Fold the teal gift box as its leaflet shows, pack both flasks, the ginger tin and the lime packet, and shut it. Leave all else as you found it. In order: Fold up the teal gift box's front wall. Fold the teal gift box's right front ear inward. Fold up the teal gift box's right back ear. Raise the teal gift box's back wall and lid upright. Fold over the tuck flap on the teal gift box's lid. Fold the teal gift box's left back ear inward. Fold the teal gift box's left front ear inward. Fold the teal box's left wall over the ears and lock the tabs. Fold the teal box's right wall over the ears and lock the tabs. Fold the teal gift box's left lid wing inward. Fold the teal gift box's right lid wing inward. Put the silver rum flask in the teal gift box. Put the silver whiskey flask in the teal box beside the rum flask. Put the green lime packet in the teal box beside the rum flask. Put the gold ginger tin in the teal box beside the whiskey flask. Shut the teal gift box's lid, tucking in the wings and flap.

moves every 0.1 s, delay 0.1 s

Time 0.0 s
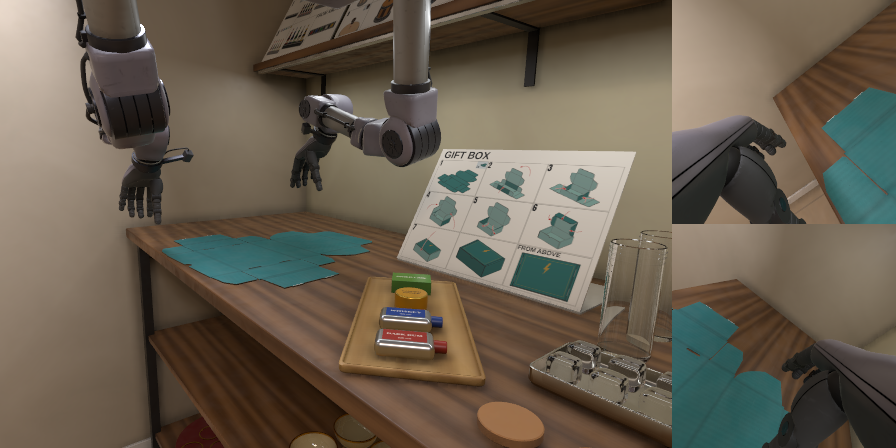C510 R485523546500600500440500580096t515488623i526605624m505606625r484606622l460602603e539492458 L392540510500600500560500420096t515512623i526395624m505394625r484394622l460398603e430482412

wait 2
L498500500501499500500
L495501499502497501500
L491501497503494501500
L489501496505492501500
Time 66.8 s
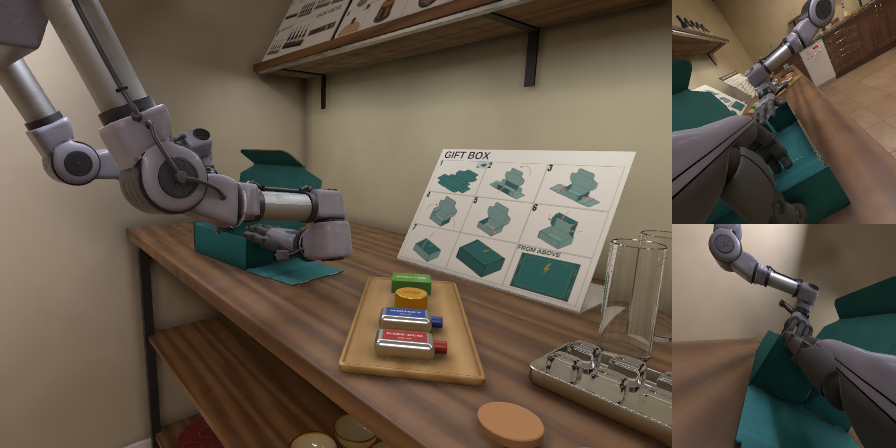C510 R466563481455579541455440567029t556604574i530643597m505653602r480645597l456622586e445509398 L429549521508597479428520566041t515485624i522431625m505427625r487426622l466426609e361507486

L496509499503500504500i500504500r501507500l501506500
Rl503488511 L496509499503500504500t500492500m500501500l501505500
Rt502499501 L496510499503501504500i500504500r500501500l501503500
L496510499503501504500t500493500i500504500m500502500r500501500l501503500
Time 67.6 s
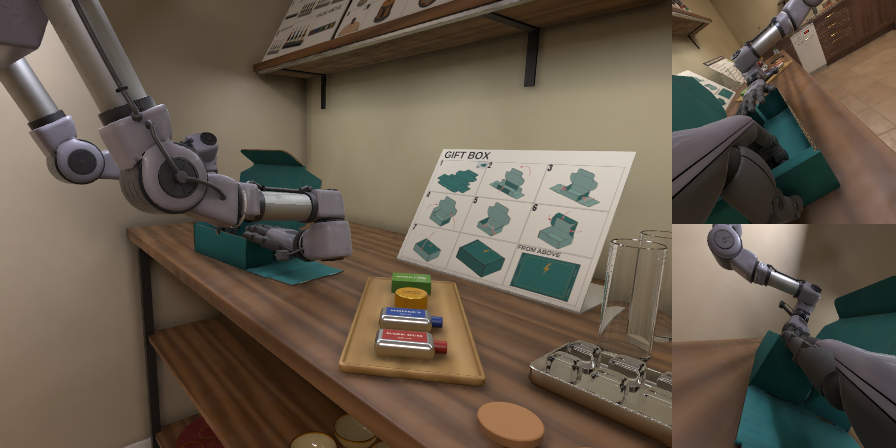C510 R466563481455579540456441567030t557604574i530643597m505653602r480645597l456621586e445509398 L428554522499599487428508569027t515476624i522437624m505432625r487433622l469437609e364507484

L496508498501500502500t501489498i500506499m500503499r500502499l500502500
Rt503498501 L496507499t501489498i500506499r500502499
Rt501499501 L496507499500500501500t501488498i500506499m500503500l500502500
Rl503489512 L496506498t500488497i500506499m500503500l500502500
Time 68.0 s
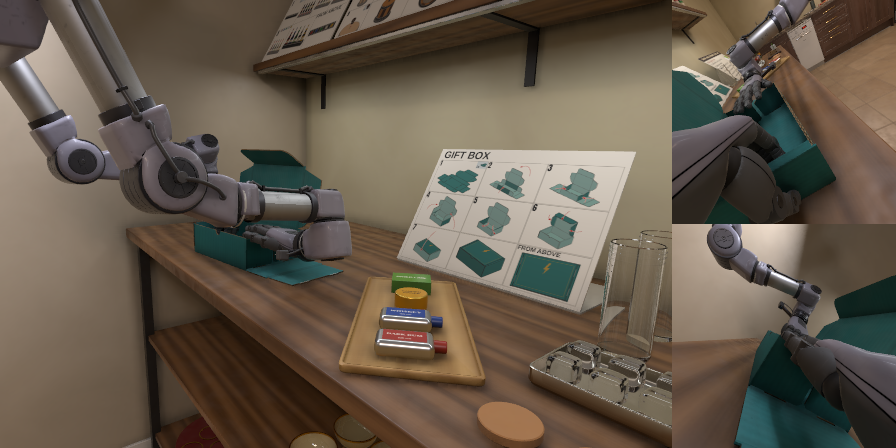C510 R466563481454579540456440567030t556604574i530643597m505653602r480645597l456621586e445509398 L427556523497599489428505569018t516471623i521442624m505435624r488436621l469439609e365507484

L496506498t500488497i499507499m500503500l501502500
L496506498t501486496i499507498m500504499l501503500
R494520492l503488513 L497505498t501486496i499507497m500504499
Rl503487513 L497505498497499498500t501486496i499507497m500504499r500501500l501503500
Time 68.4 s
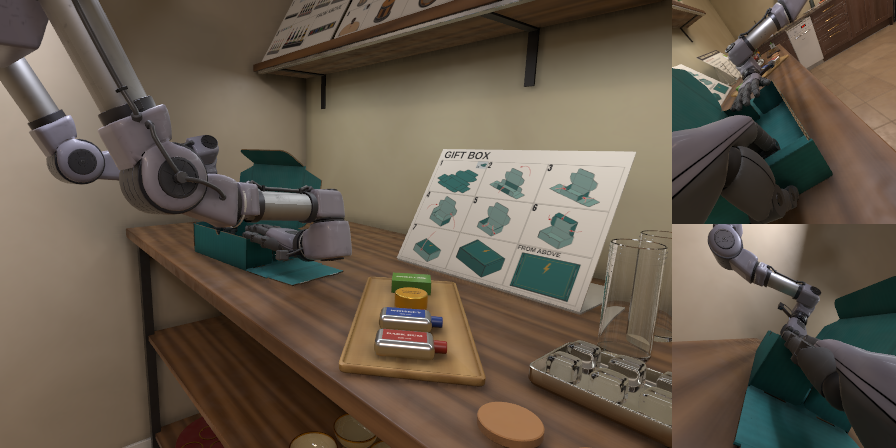C510 R466563481455579541455440567029t556604575i530643597m505653602r480645597l455624583e445509398 L426556524496599490428505569008t515466622i521446623m505440623r488436621l470442610e364507484

L497504498495499496500t501486496i499507498
Rt501499500 L496503498494499494500t501484495i499508498m500502500
Rl503487512 L496503498493499493500t501483494i499511496m500502500r500501500l500503499
Rl503487513 L496503499493499493500t502481494i499512496m500503500l500504499
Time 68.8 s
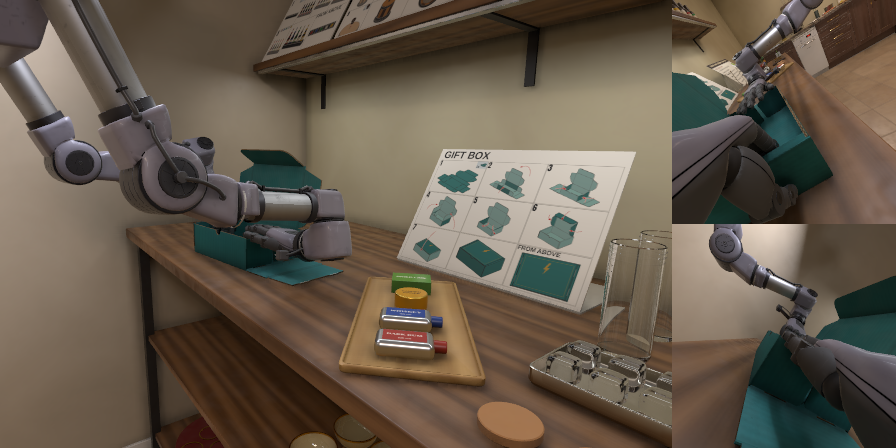C510 R466563481455579541456440567029t555604574i530643597m505653602r480645597l456623584e445509398 L426556524503599483428514568005t515465622i521446624m505443623r488437621l470442610e361507487

Rt503499501l503486513 L496502499493499493500t502480493i499513495m500503499r500501500l500505499
Rt504498501 L496502499493498494500i499514494m500503499r500502500l500505499
Rt503499501 L496501500494498494500t502479491i499515493m500504498l500506498
L496501500495498495500t503477491r500502500l500507498
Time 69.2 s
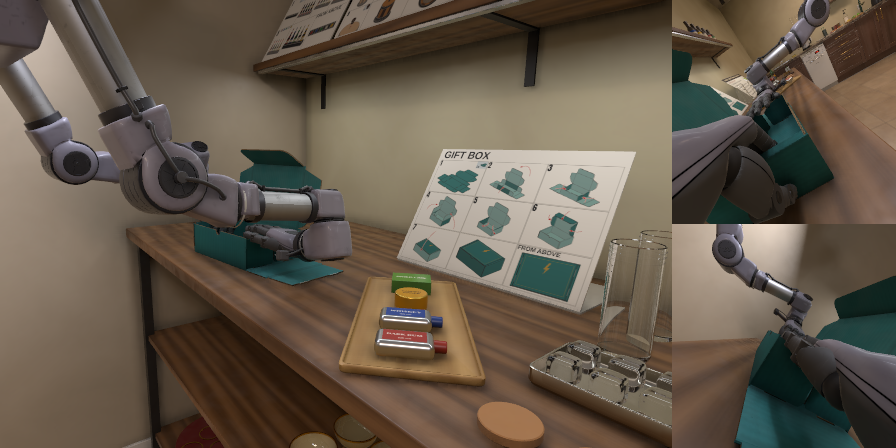C510 R466563481455579541455440567029t555604574i530643597m505653602r480645597l456622585e445509398 L426556524512596474429526565005t514465623i521446625m505444623r488439621l469441610e357507491

L495500500495498495500t503476490i499515493r500502500l500506498
L496500500496498496500t504475490i499515493l500505499
hold
Lr500502500l500504499
